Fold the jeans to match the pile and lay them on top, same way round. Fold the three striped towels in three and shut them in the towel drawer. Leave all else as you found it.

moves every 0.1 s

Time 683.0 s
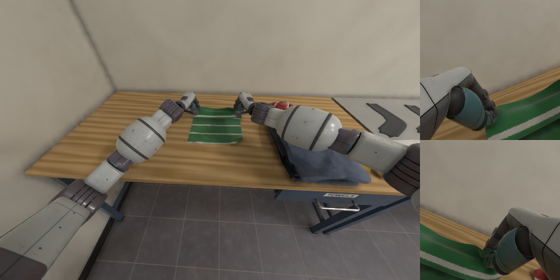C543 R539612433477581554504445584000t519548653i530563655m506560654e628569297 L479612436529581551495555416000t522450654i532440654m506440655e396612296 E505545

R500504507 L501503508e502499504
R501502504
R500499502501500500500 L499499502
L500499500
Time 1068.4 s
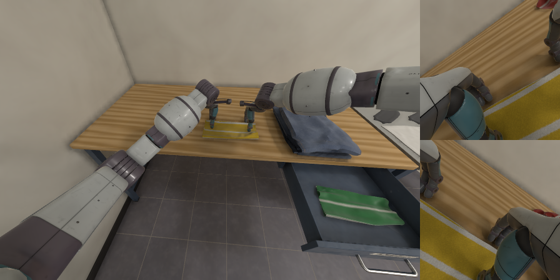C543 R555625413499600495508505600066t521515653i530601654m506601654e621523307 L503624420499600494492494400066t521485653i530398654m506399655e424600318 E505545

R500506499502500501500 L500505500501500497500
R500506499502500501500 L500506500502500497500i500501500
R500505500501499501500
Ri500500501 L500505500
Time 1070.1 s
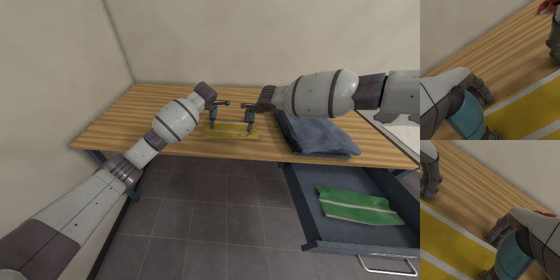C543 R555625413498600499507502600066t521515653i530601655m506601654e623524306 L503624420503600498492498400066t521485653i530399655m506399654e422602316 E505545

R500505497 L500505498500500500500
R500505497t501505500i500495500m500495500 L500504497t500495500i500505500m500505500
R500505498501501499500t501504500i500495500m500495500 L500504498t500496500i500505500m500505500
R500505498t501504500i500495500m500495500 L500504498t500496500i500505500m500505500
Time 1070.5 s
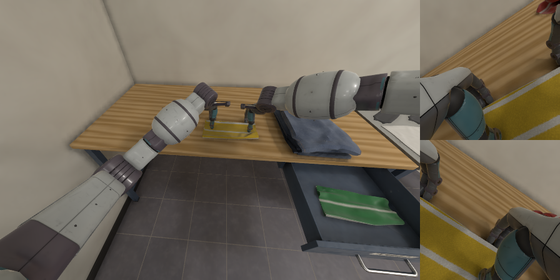C543 R555625411498600499507501600054t521519653i529594655m506594654e624524306 L503624419502600498492498400054t521480653i530406655m506405654e422603315 E505545

R500505498t501504500i500495500m500495500 L500504498t500496500i500505500m500505500
R500505498500500500500t501504500i500495500m500495500 L500504498t500496500i500505500m500505500
R500505497t501504500i500495500m500495500 L500505498t501496500i500505500m500505500
R500505497t501504500i500495500m500495500 L499505498t501496500i500505500m500504500
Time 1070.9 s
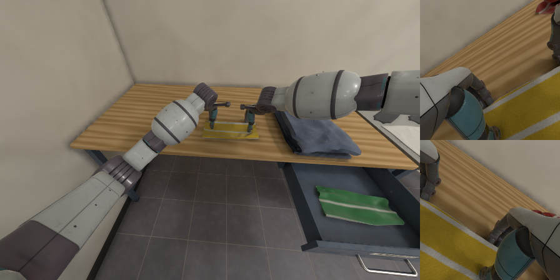C543 R555625410498600499507501600044t520523653i529588655m506588654e624523305 L503624418503600498492498400044t521476653i530412655m506412654e421603315 E505545

R500505497t501504500i500495500m500495500 L499504498t501496500i500505500m500505500
R500504498t501504500i500495500m500495500 L500505498t501496500i500505500m500504500
R500504498i500495500m500495500 L500505498t500496500i500506500m500505500
R500505498t501503501i500495500m500495500 L499505498t501496500i500506500m500505500
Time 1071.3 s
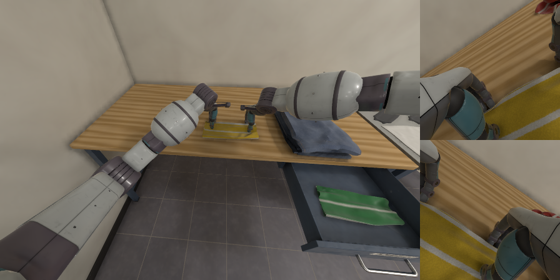C543 R555625409498600499507501600035t521527653i529583655m506583654e625523305 L503624417503600498492498400035t521472653i530417655m506417654e421604314 E505545

R500505498500500500500t501503501i500495500m500495500 L499505498500500501500t501496500i500506500m500505500
R500504498499500500500t501504501i500494500m500495500 L500505498499500501500t501496500i500506500m500505500
R500505498t501505500i500494500m500495500 L500505498t500496500i500506500m500505500
R500505498498500500500t500505500i500494500m500495500 L500505498498500500500t500496500i500506499m500505500
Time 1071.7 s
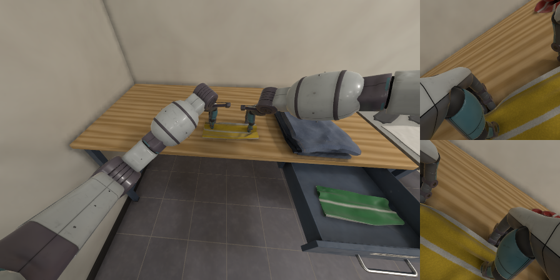C543 R555625408498600498507502600023t521532653i529575655m506576655e625523304 L503624416502600497492498400024t521468653i530424655m506424654e420604314 E505545

R500505497t501506500i500494500m500495500 L499505497t500495500i500507499m500505500
R500505498499500500500t500505500i500494500m500495500 L500505498498500500500t500495500i500507499m500505500
R500505497498500500500t500506500i500494500m500495500 L500505498498500500500t500495500i500505500m500505500
Rt500506500i500493500m500495500 L500505497498500501500t500495500i500506500m500505500
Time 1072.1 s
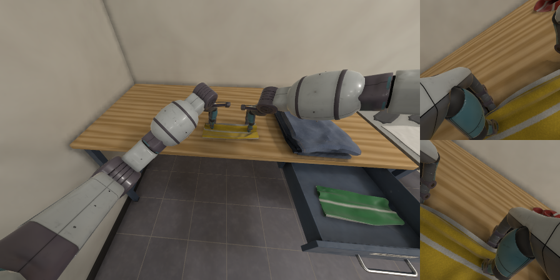C543 R555625407498600496507504600011t521538654i529569655m506570655e625522304 L503624415502600495492495400015t521464653i530429655m506429655e421604314 E505545

R500505498498500500500t500506500i500493499m500495500 L499505497498500501500t501494500i500507500m500506500
Rt500507500i500493499m500494500 Lt501494500i500507499m500506500
R500505499t500503499i500497498m500494499 Lt500494500i500508499m500506500
Rt501505499i500495499m500498499 Lt500497499m500504499
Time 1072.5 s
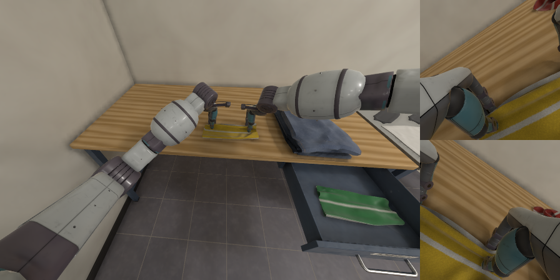C543 R555625406498600495507505600005t521540654i530565656m506565655e625522304 L503624414502600494492494400007t521461654i530434656m506434656e421604314 E505545

Rt502517495i500488496m500496497 Lt501485496i499511496m500505497
Rt503527491i499481493m501493496 Lt503473491i498518493m501509495
Rt504534487i499478490m501490495 Lt504465487i498522490m501512494
R500505500
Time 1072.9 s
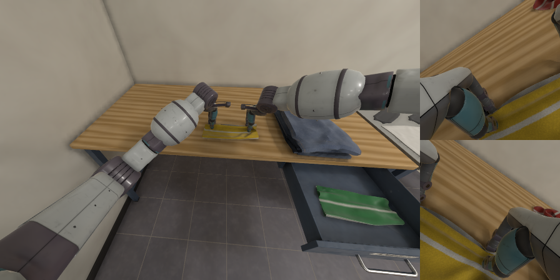C543 R555625406498600495507506600001t521542654i529562655m506565655e625522304 L503624414502600494492494401004t521460654i529437655m506435655e421604314 E505545

hold
hold
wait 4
R501501499 L500501499
R500497498500500499500 L500497497
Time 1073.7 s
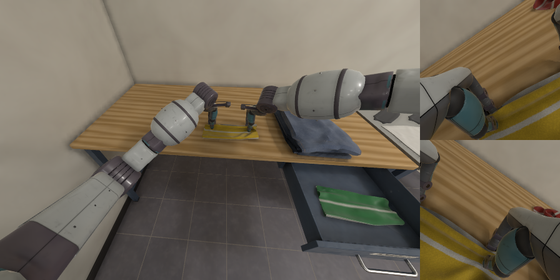C543 R555625406498600495507506600001t521543653i528563655m506565655e625522304 L503624414502600494492494401004t521460654i530437655m505436655e421604314 E505545

R500492496 L500492495500500501500
R499486494500500499500 L499488493501500501500
R500482493 L499484492501500501500i499520491
R499482492500500499500 L499484491501500501500
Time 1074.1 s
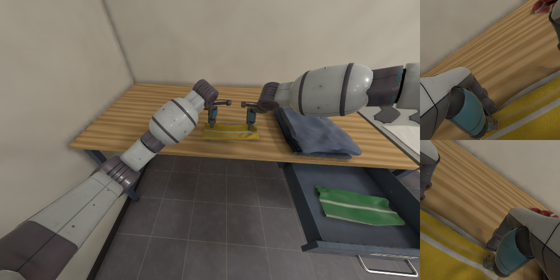C543 R555620404499600495507505600001t521543653i528563655m506565655e627518302 L503619411500600495492495400002t521460654i529438655m506437654e420603314 E505545

R500484492501500499500 L499485491
R500485492 L499486491501500500500t504466487
R500486491501500500500e507496493 L499485490
R499485490501500500500 L499485490501500501500
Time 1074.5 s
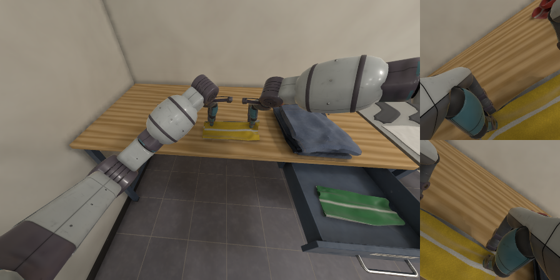C543 R554613400500600496508504600001t521543653i528563655m506565655e629514299 L502613406500600496492496400002t520460654i527437655m506437654e418602314 E505545

R500485490501500500500 L499485490502500501500
R500485490501500499500 L499485490
R499486490501500499500 L499485489501500500500
R499486490502500500500 L498485490501500500500
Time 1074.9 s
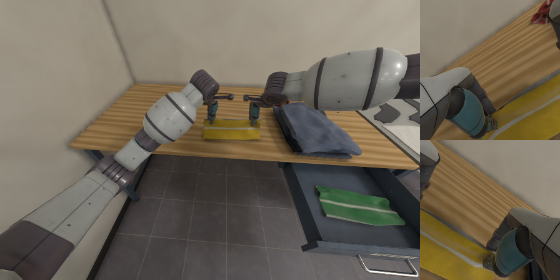C543 R554607396500600498508502600001t521543653i528563655m506565655e632511296 L502607403500600498492498400002t520460654i527437655m506437654e417602314 E505545

R500486489 L498485490502500500500
R500486489501500500500 L499485489
R499485490501500499500 L499486489501500500500e494496502
R499486490502500499500 L499486490501500500500i501521490
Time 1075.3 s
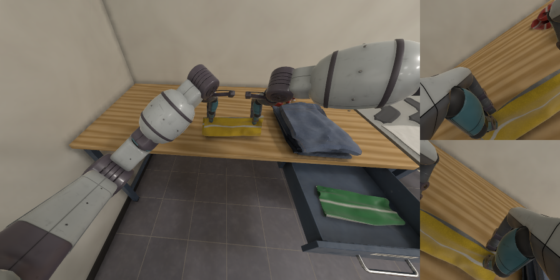C543 R554601392500600501508499600001t521543653i528563655m506565655e635508292 L502601398500600501492501400002t520460654i527437655m506437654e415601314 E505545

R499486490 L499486489502500500500
R500485490501500500500 L499485489
R500486489501500500500 L499486489501501500500i498521491
R499485489502500500500 L499486489501500500500
